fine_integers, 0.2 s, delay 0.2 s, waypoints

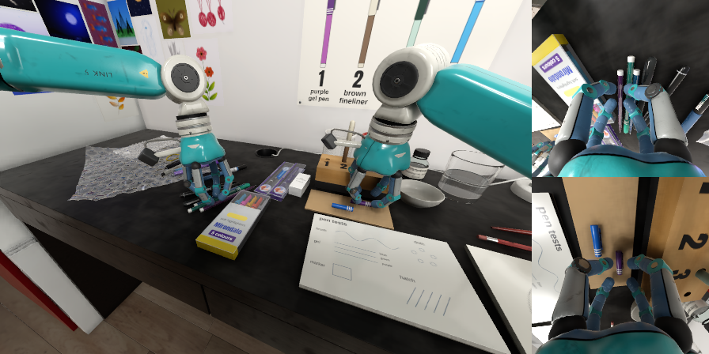R 503 -150 32, 14 -4 -99, 50 -86 10, 31, tips 0 -22 123, 22 0 123, 0 22 123, -22 0 123. L 473 160 23, -16 -16 -97, -7 99 -15, 19, tips 0 16 123, 17 0 123, 0 -17 123, -16 0 123. Camera 167 11 253, 86 11 -50, 12 -99 0
50255,-14954,3197,29548,7976,1905,3093,0,-2223,12286,2183,0,12328,0,2210,12288,-2189,0,12301,47342,15963,2273,927,-29687,2395,1918,0,1581,12267,1687,0,12310,0,-1676,12291,-1588,0,12254

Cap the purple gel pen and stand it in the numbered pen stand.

50349,-14906,2301,29546,7990,1903,3156,0,-2264,12277,2175,0,12293,0,2198,12280,-2263,0,12284,47318,15981,2881,833,-30854,696,1982,0,1690,12337,1648,0,12329,0,-1719,12298,-1713,0,12317
